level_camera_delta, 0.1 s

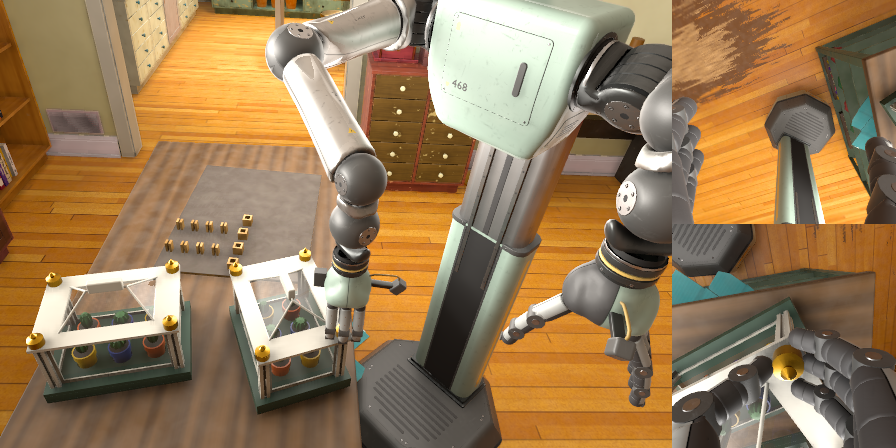R 57 679 572, 0 100 -1, -5 -1 -100, 21, tips 0 -17 144, 23 13 146, 0 21 148, -23 12 145. L 322 470 364, 0 100 0, -91 0 41, 126, tips 0 76 145, 23 -74 147, 0 -74 147, -23 -74 147. Base. Camera 847, 4 61 79, 100 -6 0

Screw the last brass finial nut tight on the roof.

R501500500499555501485t500502499i500499500m500497499r500500500 L500500500500500500500 B500500500
